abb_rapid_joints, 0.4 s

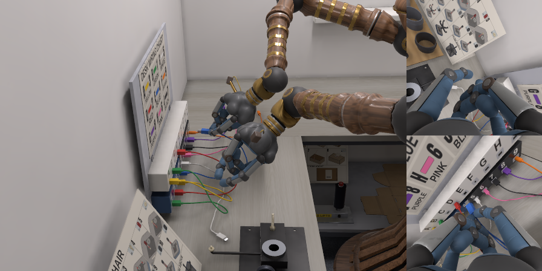R joints 18 108 -110 113 49 -73 -72, 759 47 188, 75 1 -66, -66 -1 -75, 0, tips 0 27 137, 10 2 175, 0 -26 94, -12 2 176. L joints 71 108 -98 136 45 -79 -74, 672 412 244, 68 38 -63, 55 31 77, 0, tips 0 -27 137, 17 0 179, 0 26 94, -17 0 179. Torso joints 190. Base. Camera 508 1443 962, 17 -85 -49, -98 -17 -6
T_ROB_R: MoveAbsJ [17.7,108.4,-109.9,112.9,48.7,-73.3,-71.7], vmax, fine, tool0;
T_ROB_R: g_MoveTo 0.0;
T_ROB_R: Set_thumb [0.0,26.9,136.6];
T_ROB_R: Set_index [9.7,2.1,175.4];
T_ROB_R: Set_middle [0.0,-25.8,93.6];
T_ROB_R: Set_ring [-11.7,1.8,175.8];
T_ROB_L: MoveAbsJ [71.2,108.2,-98.1,135.8,45.2,-79.5,-74.4], vmax, fine, tool0;
T_ROB_L: g_MoveTo 0.0;
T_ROB_L: Set_thumb [0.0,-26.7,136.5];
T_ROB_L: Set_index [17.2,-0.3,178.9];
T_ROB_L: Set_middle [0.0,25.8,93.5];
T_ROB_L: Set_ring [-17.3,-0.2,178.9];
Set_torso [189.6];
Set_base [0.0,0.0,0.0];

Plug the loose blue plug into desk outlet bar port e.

T_ROB_R: MoveAbsJ [17.9,105.8,-111.4,108.2,46.4,-67.2,-76.5], vmax, fine, tool0;
T_ROB_R: Set_thumb [0.0,34.6,120.7];
T_ROB_R: Set_index [-10.0,2.8,160.7];
T_ROB_R: Set_middle [0.0,-25.0,110.1];
T_ROB_R: Set_ring [6.2,1.2,164.1];
T_ROB_L: Set_thumb [0.0,-33.9,121.7];
T_ROB_L: Set_index [17.8,-0.7,178.4];
T_ROB_L: Set_middle [0.0,24.5,108.6];
T_ROB_L: Set_ring [-17.2,-0.2,178.9];
Set_base [0.1,0.0,0.0];
